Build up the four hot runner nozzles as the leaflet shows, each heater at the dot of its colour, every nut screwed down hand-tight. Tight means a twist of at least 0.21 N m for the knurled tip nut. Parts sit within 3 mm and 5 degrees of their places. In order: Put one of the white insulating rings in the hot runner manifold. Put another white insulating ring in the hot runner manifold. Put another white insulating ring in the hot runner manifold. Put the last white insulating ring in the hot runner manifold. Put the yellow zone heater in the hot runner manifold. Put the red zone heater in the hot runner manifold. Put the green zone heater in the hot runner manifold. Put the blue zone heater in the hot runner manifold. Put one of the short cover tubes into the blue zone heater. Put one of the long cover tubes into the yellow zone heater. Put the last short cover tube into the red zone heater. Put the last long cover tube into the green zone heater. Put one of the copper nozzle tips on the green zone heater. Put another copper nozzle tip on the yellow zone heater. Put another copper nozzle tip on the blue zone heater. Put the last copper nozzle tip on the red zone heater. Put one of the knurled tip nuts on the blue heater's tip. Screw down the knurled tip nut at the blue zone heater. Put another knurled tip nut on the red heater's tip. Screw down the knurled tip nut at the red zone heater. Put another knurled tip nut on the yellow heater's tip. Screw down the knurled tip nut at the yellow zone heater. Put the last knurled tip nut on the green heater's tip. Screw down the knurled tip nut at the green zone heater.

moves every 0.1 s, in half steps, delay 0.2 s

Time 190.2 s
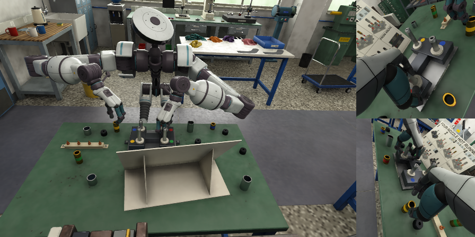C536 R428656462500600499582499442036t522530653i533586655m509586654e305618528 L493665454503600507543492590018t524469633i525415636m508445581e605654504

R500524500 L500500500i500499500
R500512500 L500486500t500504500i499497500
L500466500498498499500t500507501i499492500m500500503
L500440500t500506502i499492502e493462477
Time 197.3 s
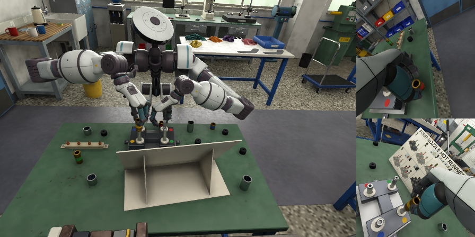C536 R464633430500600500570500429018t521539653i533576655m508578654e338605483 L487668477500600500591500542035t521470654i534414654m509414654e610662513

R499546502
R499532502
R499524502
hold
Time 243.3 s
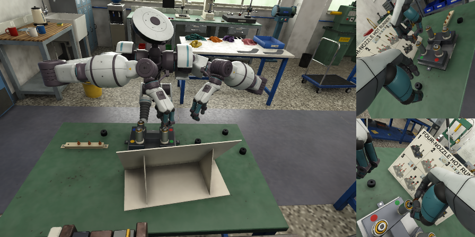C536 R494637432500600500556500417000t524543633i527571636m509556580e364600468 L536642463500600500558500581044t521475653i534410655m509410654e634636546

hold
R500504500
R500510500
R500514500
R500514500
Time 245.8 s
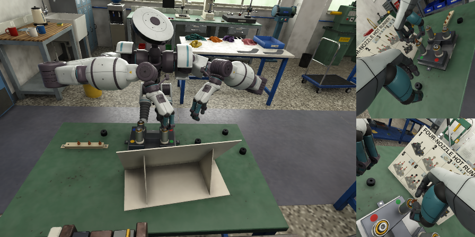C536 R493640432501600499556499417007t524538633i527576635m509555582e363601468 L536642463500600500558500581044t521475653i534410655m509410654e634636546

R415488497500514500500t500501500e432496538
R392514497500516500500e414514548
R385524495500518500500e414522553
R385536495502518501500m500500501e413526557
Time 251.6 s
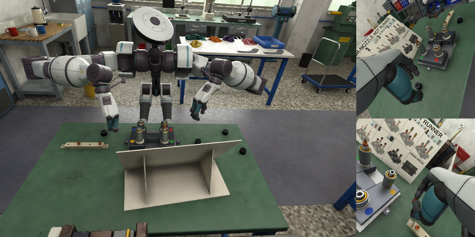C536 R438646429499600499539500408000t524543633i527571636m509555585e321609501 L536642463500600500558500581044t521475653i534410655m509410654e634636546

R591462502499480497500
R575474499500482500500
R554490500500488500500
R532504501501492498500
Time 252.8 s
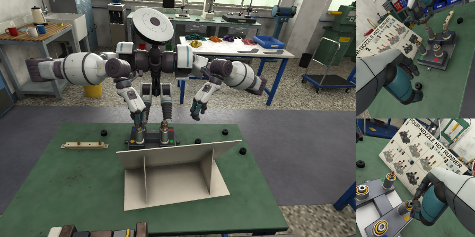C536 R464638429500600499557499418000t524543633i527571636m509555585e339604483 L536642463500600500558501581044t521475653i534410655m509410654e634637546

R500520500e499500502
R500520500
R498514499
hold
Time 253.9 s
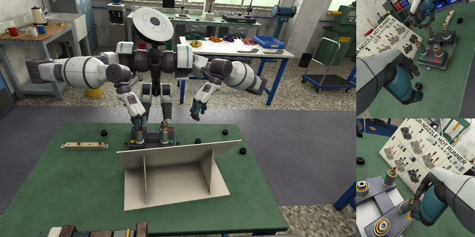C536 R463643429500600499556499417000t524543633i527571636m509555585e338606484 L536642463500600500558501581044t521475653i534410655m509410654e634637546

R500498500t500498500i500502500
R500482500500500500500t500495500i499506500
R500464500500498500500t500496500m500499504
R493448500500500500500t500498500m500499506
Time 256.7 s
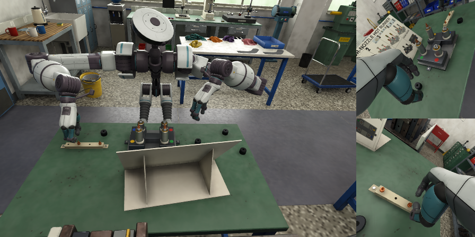C536 R389662428500600499508499400007t524538633i526578636m509554593e302617534 L536642463500600500558501581044t521475653i534410655m509410654e634637545

R500540500
R499534502
R500522500
R500512500
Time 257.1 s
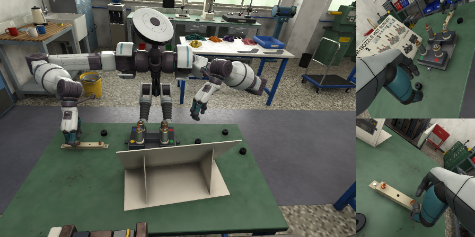C536 R389669428500600499508499400007t524538633i526578636m509554593e302619534 L536642463500600500558500581044t521475653i534410655m509410654e634637545

hold
hold
hold
Rt500503500i500496500
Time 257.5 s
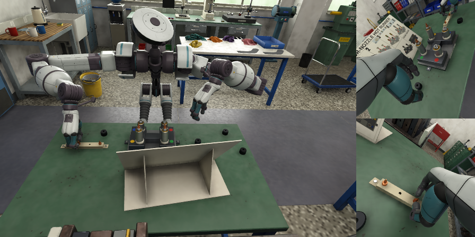C536 R389672428500600499508499400007t524538633i526578636m509554593e302620534 L536642463500600500558501581044t521475653i534410655m509410654e634637545

Rt501505500i501494500
Rt500505500
Ri501494500
Rt500503500i501494500
Rt500498500i500499500
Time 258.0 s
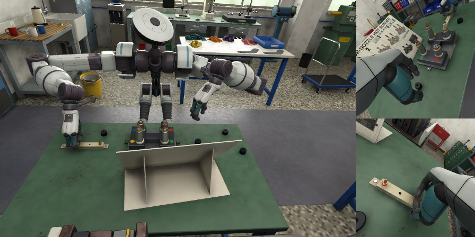C536 R389672428500600499508499400000t524543633i527572636m509554593e302620534 L536642463500600500558500581044t521475653i534410655m509410654e634637545

Rt500501498i500498498m500500499
Rt500503497i500498497m500499496
R500496500
R500488500t501504499i501497499m500500496
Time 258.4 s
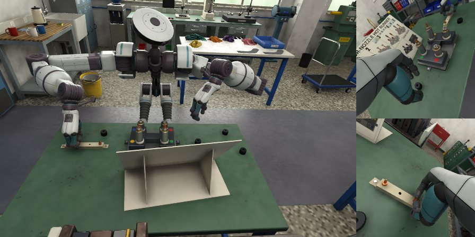C536 R389672428500600499508499400000t524542633i527570636m509554592e302620534 L536642463500600500558501581044t521475653i534410655m509410654e634637545

R500480500t500502500m500500496
R500476500
R503474502m500501497
R512470503502496501500t501503499i500498499m500501499
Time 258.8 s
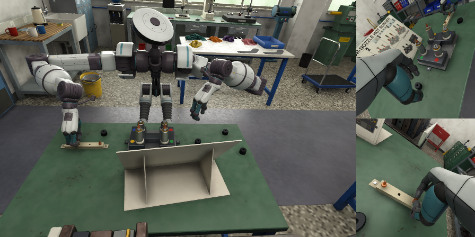C536 R389670428500600499508499400000t524542633i528570636m509554587e302619534 L536642463500600500558500581044t521475653i534410655m509410654e634637545

R533464511502490501500
R561458519500486500500e510486473
R584458528500482500500e518480459
R595462533500480500500e524482449
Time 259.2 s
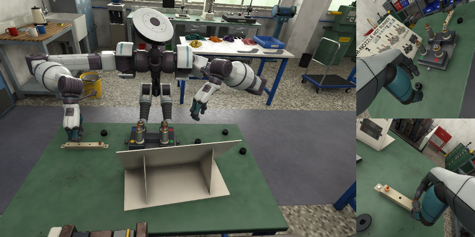C536 R394663429500600499513499401000t524542633i527570636m509554585e303618533 L536642463500600500558500581044t521475653i534410655m509410654e634637545

R599466533500480500500e527482444
R603468535500480500500
R602466532500480500500
R601468534503480499500
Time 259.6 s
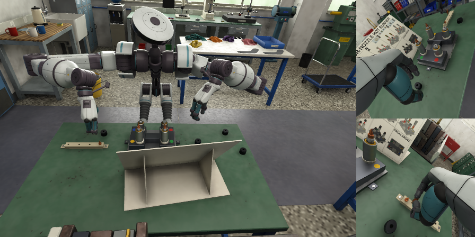C536 R413655436500600499526499403000t524543633i527570636m509554585e307615524 L536642463500600500558500581044t521475653i534410655m509410654e634636546

R602468532503480499500e542474432
R601466534500480500500
R601466534500478500500
R601466534501478498500
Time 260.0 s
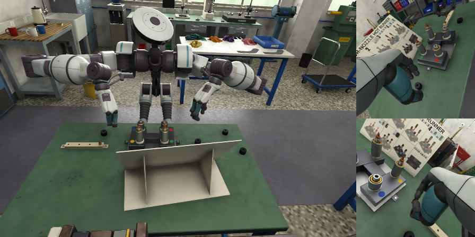C536 R434649442500600499539499408000t524543633i527570636m509554585e315611510 L536642463500600500558500581044t521475653i534410655m509410654e634636546

R596472531501480498500e556476436
R585480526501484498500e552474445
R566492522501488498500
R543504515501490498500
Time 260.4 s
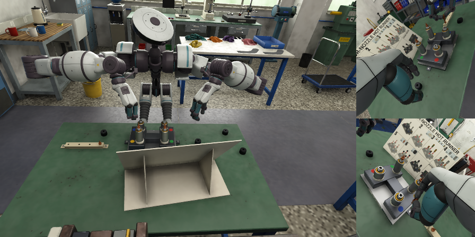C536 R454643449500600499552499415000t524543633i527570636m509554585e326606496 L536642463500600500558500581044t521475653i534410655m509410654e634637546

R521512508
R506508501
R502502501
hold
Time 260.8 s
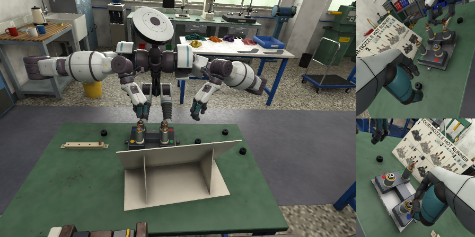C536 R462643452500600500557500418000t524543633i527570636m509554585e332604489 L536642463500600500558500581044t521475653i534410655m509410654e634636546

hold
R500508500
R499516497
R499520497
R500518500
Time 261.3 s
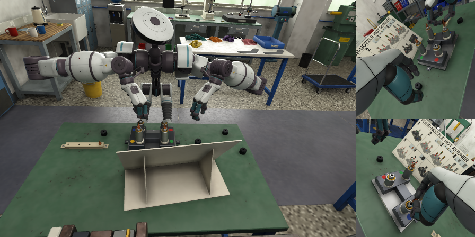C536 R462644452500600499557499418000t524543633i527570636m509554585e332605489 L536642463500600500558501581044t521475653i534410655m509410654e634636546

R500520500
R500520500
R500514500
hold
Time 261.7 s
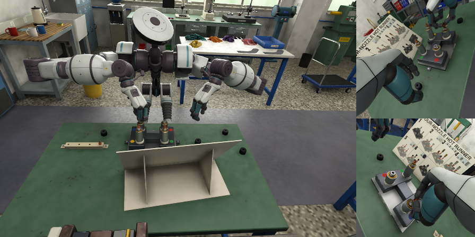C536 R462648452500600500557499418000t524543633i527570636m509554585e332607489 L536642463500600500558501581044t521475653i534410655m509410654e634636546

hold
R500502500t500501499i500499499
Rt500499500i500499500
R500502500500502500500i500501500
Rt500499500
R500500500500502500500t500498500i500502500
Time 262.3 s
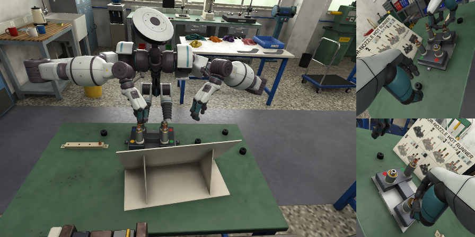C536 R462649452500600500557499418000t524542633i527570635m509554585e332608489 L536642463500600500558501581044t521475653i534410655m509410654e634636546

R500496500i500502500
R500482500t500495500i499506500m500500501
R500466500500498500500t500497500i499506500m500500504e501478503
R492450498500500500500t500499500m500500506
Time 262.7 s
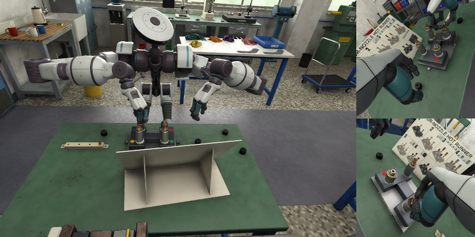C536 R462649452500600500556499417003t524540633i527572635m509554585e332608489 L536642463500600500558500581044t521475653i534410655m509410654e634636546

R481448493500506500500m500500505
R456470480500514500500m500500504
R433500468500520500500
R415528459500526500500e451520550
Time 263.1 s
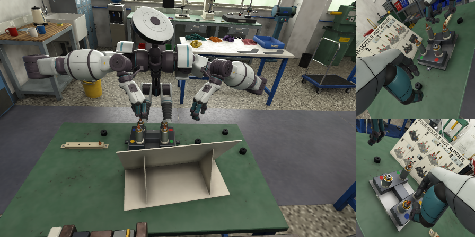C536 R460640451500600499554499416007t524538633i526578636m509554591e331603490 L536642463500600500558501581044t521475653i534410655m509410654e634636546

R409544458500528500500e450522554
R409550458499528502500
R410554459499528502500
R410556459499530502500
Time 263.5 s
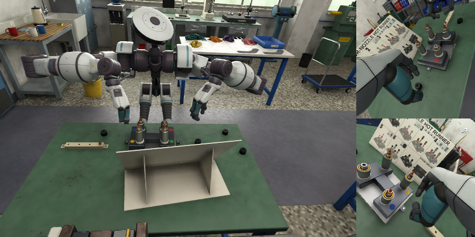C536 R442646443501600500538499407007t524539633i526578636m509554593e323607499 L536642463500600499558501581044t521475653i534410655m509410654e634636546

R410556459500528500500e466526547
R417550463500526500500e471516543
R430540469499522502500
R450530479499516502500
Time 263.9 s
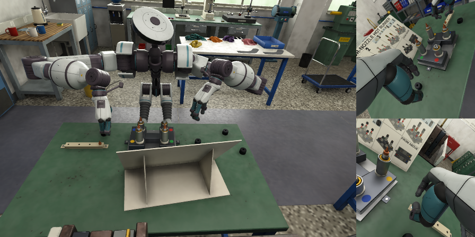C536 R424657434501600500519500402007t524539633i526578636m509554593e315613509 L536642463500600500558501581044t521475653i534410655m509410654e634636546

R467520485499510502500
R485510491499506502500
hold
hold
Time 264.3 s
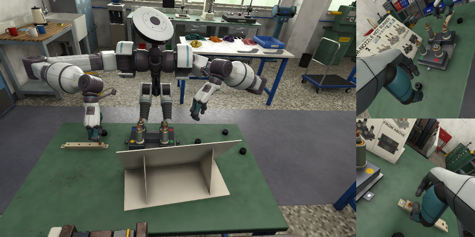C536 R414662430500600500509499400007t524539633i526578636m509554593e311615515 L536642463500600500558501581044t521475653i534410655m509410654e634636546

hold
R500514500
R500528500
R500540500
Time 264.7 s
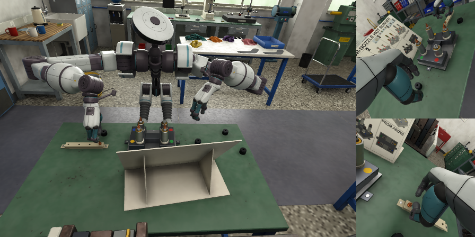C536 R414663430500600499508499400007t524539633i526578636m509554593e311616515 L536642463500600500558501581044t521475653i534410655m509410654e634636546

R500540500
R500536500
R500524500
hold
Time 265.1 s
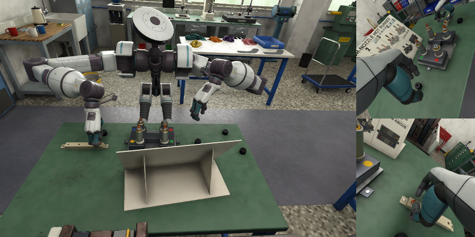C536 R414670430500600500508500400007t524539633i526578636m509554593e311618515 L536642463500600500558500581044t521475653i534410655m509410654e634636546

R500504500
R500500500
hold
Rt500502500i500498500
Rt500505500i501495500
hold
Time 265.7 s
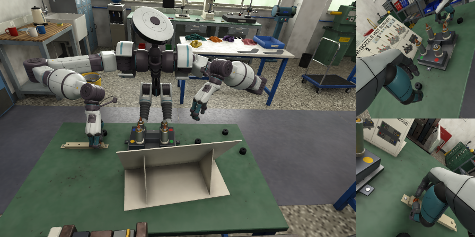C536 R414673430500600499508499400007t524539633i526578636m509554593e311619515 L536642463500600500558501581044t521475653i534410655m509410654e634636546

Ri501495500
Rt500503500i500495500
Ri500495500
Rt500499499i500499499
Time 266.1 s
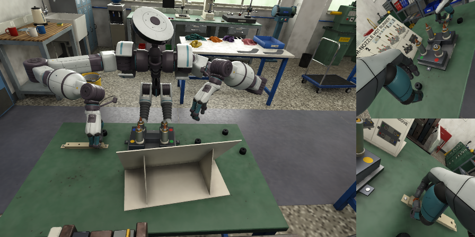C536 R414672430500600499508499400000t524543633i527572636m509554593e311619515 L536642463500600500558501581044t521475653i534410655m509410654e634636546

Rt501501498i501498498m500500498
R500500500t501503498i501498498m500499496
R500492500i500497499
R500482500t500504499i500497499m500500496
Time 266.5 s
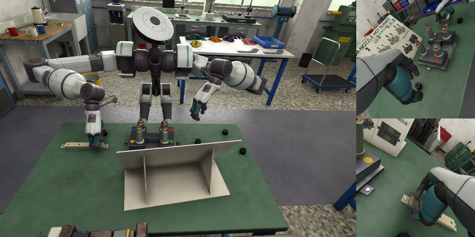C536 R414672430500600499508499400000t524542633i527570635m509554592e311619515 L536642463500600500558500581044t521475653i534410655m509410654e634636546

R500476500m500500496
R500474500m500500496e496486502
R503462502500496500500i501496498m500500496e500482500
R510446504500492500500t500502499i500497499e501480498
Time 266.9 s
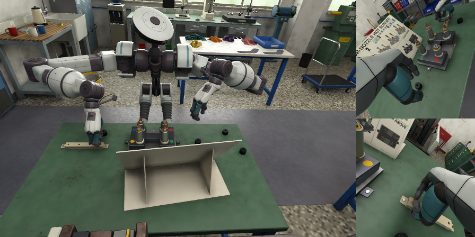C536 R414669430500600499508499400000t524543633i527571636m509554586e311619515 L536642463500600500558501581044t521475653i534410655m509410654e634636546

R526426507500488500500m500501499e507474488
R545414514500486500500e520468472
R567414520500484500500m500501501e527462460
R583426525502482501500
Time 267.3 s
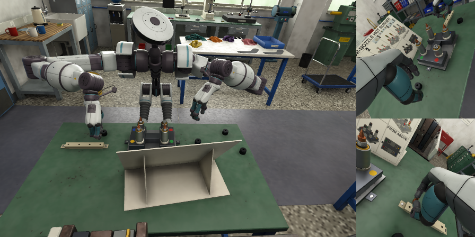C536 R418657431500600499514499401000t524543633i527570636m509554583e312614514 L536642463500600500558500581044t521475653i534410655m509410654e634636546

R595440528502482501500
R600452531500482500500
R604462533501482498500e556470436
R606466534501482498500e563466436
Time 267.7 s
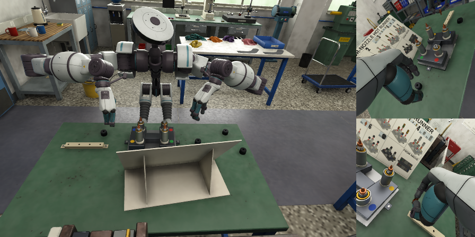C536 R435643436499600499526499403000t524543633i527570636m509555584e319607504 L536642463500600500558500581044t521475653i534410655m509410654e634636546

R608472534500484500500t500503499e570470433
R610476535500484500500e577472432
R610482535501482498500e581472437
R611486533501482498500m500500499e582474440
